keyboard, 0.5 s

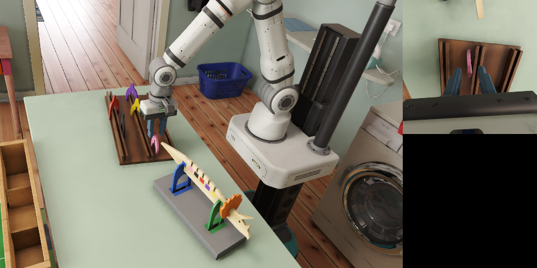R -40 674 916, 0 100 0, -87 0 -50, 30. Camera 770, 10 58 81, 99 -16 0

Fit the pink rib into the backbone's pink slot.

> x28
